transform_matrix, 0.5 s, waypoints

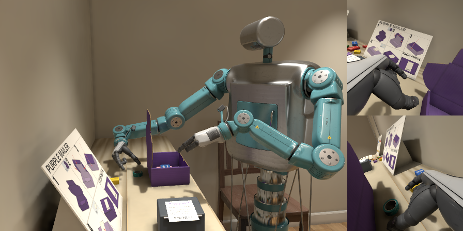R 523 -363 51, -21 79 -58, 97 26 0, 56, tips 15 -2 124, 15 95 125, 6 44 74. L 474 -45 183, 17 -80 -57, -98 -21 0, 33, tips 15 -14 124, 15 -80 126, 7 -44 74. Base. Camera 1161 743 456, -62 -77 -15, -78 62 0
right matrix: -0.153 0.966 -0.209 0.523 0.557 0.259 0.789 -0.363 0.816 0.004 -0.578 0.051; gripper: 0.056; thumb: 0.015 -0.002 0.124; index: 0.015 0.095 0.125; middle: 0.006 0.044 0.074
left matrix: 0.118 -0.978 0.169 0.474 -0.561 -0.206 -0.801 -0.045 0.819 0.000 -0.574 0.183; gripper: 0.033; thumb: 0.015 -0.014 0.124; index: 0.015 -0.080 0.126; middle: 0.007 -0.044 0.074
base: 0.000 0.000 0.000

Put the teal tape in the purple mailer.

right matrix: -0.151 0.967 -0.207 0.515 0.559 0.257 0.789 -0.339 0.815 0.003 -0.579 0.033; gripper: 0.041; thumb: 0.015 0.009 0.125; index: 0.015 0.081 0.125; middle: 0.006 0.043 0.075
left matrix: 0.119 -0.978 0.169 0.474 -0.561 -0.206 -0.801 -0.045 0.819 0.000 -0.574 0.183; middle: 0.007 -0.044 0.073
